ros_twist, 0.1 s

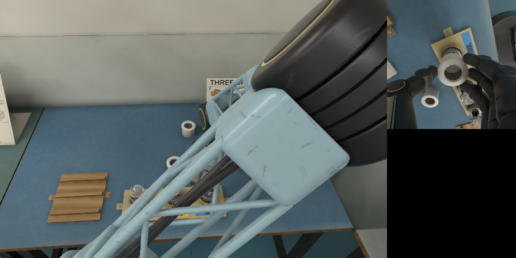R 473 -304 121, -1 0 -100, -90 44 1, 54, tips 0 -37 176, 30 29 177, 0 40 179, -30 28 177. Base. Camera -16 -194 873, 69 -7 -72, -8 -100 2

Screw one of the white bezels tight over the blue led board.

twist: {linear: {x: -0.002, y: -0.002, z: -0.061}, angular: {x: 0.00, y: 0.00, z: 0.00}}
gripper: {position: 0.039}
thumb: {thumb_x: 0.000, thumb_y: 0.000, thumb_z: 0.000}
index: {index_x: 0.000, index_y: 0.000, index_z: 0.000}
middle: {middle_x: 0.000, middle_y: 0.000, middle_z: 0.000}
ring: {ring_x: 0.000, ring_y: 0.000, ring_z: 0.000}
cmd_vel: {linear: {x: 0.000, y: 0.000}, angular: {z: 0.00}}
